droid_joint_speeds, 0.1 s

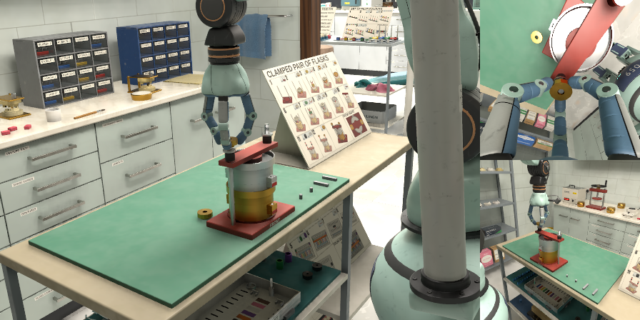R joints -12 3 117 -2 53 -168, 371 76 209, 0 0 -100, -100 -1 0, 27, tips 0 -20 146, 19 11 146, -20 12 146. Torso joints 290. Base. Camera -246 839 499, 58 -75 -32, -80 -60 -4

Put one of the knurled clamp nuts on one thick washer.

[0.00, 0.05, -0.01, 0.00, -0.04, 0.00, 0.91, 0.000, 0.000, 0.000, 0.000, 0.000, 0.000, 0.000, 0.000, 0.000, -0.001, 0.000, 0.000, 0.00]
